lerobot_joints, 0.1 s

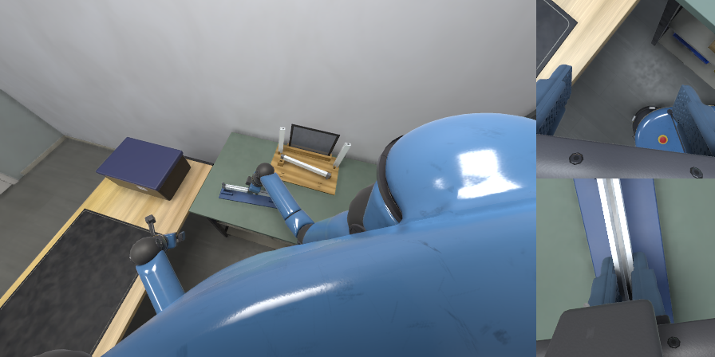R joints -3 3 88 16 -77 -51, 504 -131 876, 22 29 -93, 79 -61 0, 15. L joints 8 -18 123 0 -80 158, 409 260 963, 42 6 -91, -21 -96 -16, 94. Torso joints 811. Base. Head -26 60. Camera 90 -30 1720, 45 -22 -87, -44 -90 0
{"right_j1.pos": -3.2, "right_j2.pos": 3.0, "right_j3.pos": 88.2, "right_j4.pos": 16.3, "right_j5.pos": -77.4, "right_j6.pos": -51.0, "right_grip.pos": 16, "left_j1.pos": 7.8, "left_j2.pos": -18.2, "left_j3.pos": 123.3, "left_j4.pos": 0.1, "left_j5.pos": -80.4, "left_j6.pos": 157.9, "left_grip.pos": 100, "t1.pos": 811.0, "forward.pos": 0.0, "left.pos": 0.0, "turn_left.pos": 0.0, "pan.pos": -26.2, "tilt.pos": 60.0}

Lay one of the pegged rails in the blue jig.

{"right_j1.pos": -3.3, "right_j2.pos": 3.0, "right_j3.pos": 88.1, "right_j4.pos": 16.0, "right_j5.pos": -77.4, "right_j6.pos": -51.0, "right_grip.pos": 0, "left_j1.pos": 7.8, "left_j2.pos": -18.2, "left_j3.pos": 123.3, "left_j4.pos": 0.1, "left_j5.pos": -80.4, "left_j6.pos": 157.9, "left_grip.pos": 100, "t1.pos": 811.0, "forward.pos": 0.1, "left.pos": 0.0, "turn_left.pos": 0.0, "pan.pos": -26.2, "tilt.pos": 60.0}
